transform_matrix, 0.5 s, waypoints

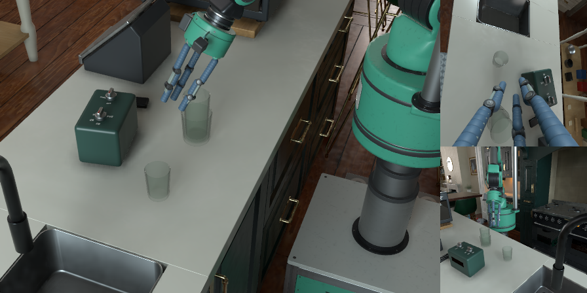R 523 559 206, 34 38 -86, 57 64 51, 36. Camera 27 1616 1024, 26 -73 -63, -93 -36 3
matrix: -0.747 0.569 0.343 0.523 0.665 0.645 0.377 0.559 -0.007 0.510 -0.860 0.206; gripper: 0.036

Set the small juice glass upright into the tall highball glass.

matrix: -0.795 0.599 0.096 0.520 0.607 0.786 0.118 0.644 -0.004 0.152 -0.988 0.190; gripper: 0.007
